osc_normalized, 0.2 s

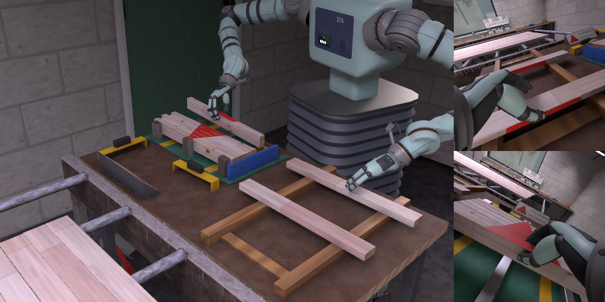R 412 -158 90, 12 40 -91, 96 18 21, 15, tips 14 24 105, 18 52 106, 3 52 106. L 264 371 69, 21 -52 -83, -95 -30 -6, 51, tips 12 -8 105, 17 -71 105, 3 -71 105. Base. Camera 1069 1178 705, -41 -80 -45, -89 45 1

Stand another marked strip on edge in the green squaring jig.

[0.003, -0.001, -0.002, 0.000, 0.000, 0.000, 0.98, 0.000, -0.006, 0.006, 0.000, 0.000, 0.000, 0.000, 0.000, 0.000, 0.000, 0.000, 0.000, 0.000, 0.000, 0.000, -0.26, 0.000, 0.000, 0.000, 0.000, 0.000, 0.000, 0.000, 0.000, 0.000, 0.000, 0.000, 0.000]
